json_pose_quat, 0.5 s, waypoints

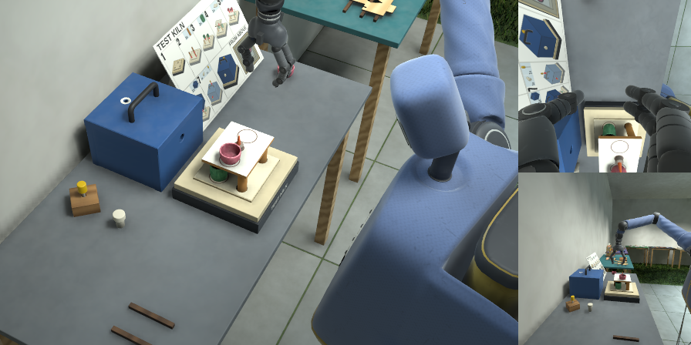R 709 -303 1013, 1 0 -100, -98 -20 -1, 69, tips 0 -47 177, 15 45 178, -15 45 178. Base. Camera -203 842 2164, 42 -54 -73, -75 -66 5
{"arm": {"position": [0.709, -0.303, 1.013], "rotation": [0.004, -0.775, 0.632, -0.005], "gripper": 0.069, "thumb": [0.000, -0.047, 0.177], "index": [0.015, 0.045, 0.178], "middle": [-0.015, 0.045, 0.178]}, "base": [0.000, 0.000, 0.000]}

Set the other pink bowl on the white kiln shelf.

{"arm": {"position": [0.781, -0.464, 0.921], "rotation": [0.004, -0.775, 0.632, -0.004], "gripper": 0.070, "middle": [-0.015, 0.046, 0.178]}}
